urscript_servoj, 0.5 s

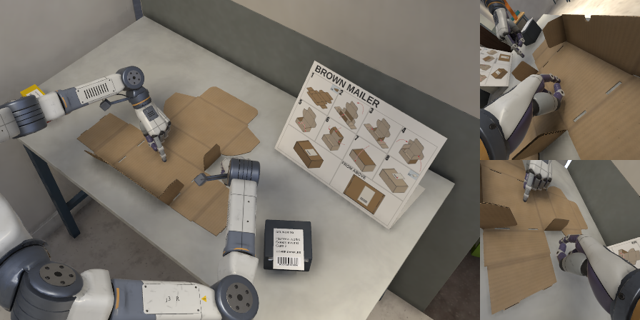R joints 51 36 -57 82 67 -56 -15, 623 -150 65, 1 0 -100, 67 74 0, 0, tips 32 78 94, 29 109 122, 6 40 64, -10 38 59, -22 38 54. L joints 58 18 -51 38 89 -81 -94, 627 160 8, 0 -2 -100, 17 99 -2, 0, tips 32 -79 95, 29 -112 120, 5 -40 64, -10 -38 59, -22 -37 55. Torso joints 726. Base. Camera -1 -675 1219, 48 38 -79, 63 -78 0
servoj([0.8907, 0.6283, -0.9984, 1.4239, 1.1762, -0.9758, -0.2551]) # right
rq_move(255) # right
set_thumb([0.032, 0.078, 0.094]) # right
set_index([0.029, 0.109, 0.122]) # right
set_middle([0.006, 0.040, 0.064]) # right
set_ring([-0.010, 0.038, 0.059]) # right
set_little([-0.022, 0.038, 0.054]) # right
servoj([1.0037, 0.3181, -0.8965, 0.6617, 1.5596, -1.4170, -1.6357]) # left
rq_move(255) # left
set_thumb([0.032, -0.079, 0.095]) # left
set_index([0.029, -0.112, 0.120]) # left
set_middle([0.005, -0.040, 0.064]) # left
set_ring([-0.010, -0.038, 0.059]) # left
set_little([-0.022, -0.037, 0.055]) # left
set_torso([0.726])
set_base([0.000, 0.000, 0.0000])

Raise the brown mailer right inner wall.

servoj([0.7169, 0.8398, -0.9442, 1.7021, 0.9440, -0.9345, 0.1641]) # right
set_thumb([0.033, 0.078, 0.094]) # right
set_index([0.028, 0.110, 0.122]) # right
set_ring([-0.010, 0.038, 0.058]) # right
set_little([-0.022, 0.037, 0.055]) # right
servoj([0.9981, 0.3012, -0.9486, 0.6432, 1.4849, -1.3713, -1.6241]) # left
set_thumb([0.032, -0.078, 0.095]) # left
set_index([0.026, -0.078, 0.126]) # left
set_ring([-0.010, -0.037, 0.059]) # left
set_torso([0.725])
set_base([0.000, 0.000, 0.0001])
